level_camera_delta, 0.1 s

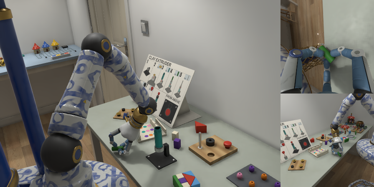R -160 673 968, -57 81 8, 81 58 -11, 20, tips 0 -19 132, 16 8 132, -15 7 132. Base. Camera 1494, -4 40 92, 100 9 0

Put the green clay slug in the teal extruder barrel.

R500482499500500500496t500500500i496499498m504499498 B500500500
